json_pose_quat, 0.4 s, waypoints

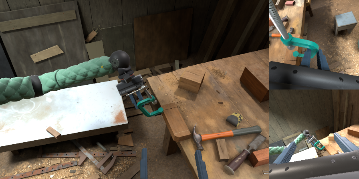R 691 -174 1176, 33 94 -7, 94 -33 -4, 110. L 762 229 846, 20 -69 -70, -90 16 -41, 18. Camera 531 -392 1688, 21 63 -75, 95 -32 0
{"right": {"position": [0.691, -0.174, 1.176], "rotation": [0.405, -0.604, -0.412, -0.548], "gripper": 0.110}, "left": {"position": [0.762, 0.229, 0.846], "rotation": [0.129, 0.533, -0.751, 0.368], "gripper": 0.018}}

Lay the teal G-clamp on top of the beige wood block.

{"right": {"position": [0.690, -0.174, 1.176]}, "left": {"position": [0.792, 0.257, 0.878], "rotation": [-0.004, 0.469, -0.795, 0.385], "gripper": 0.000}}
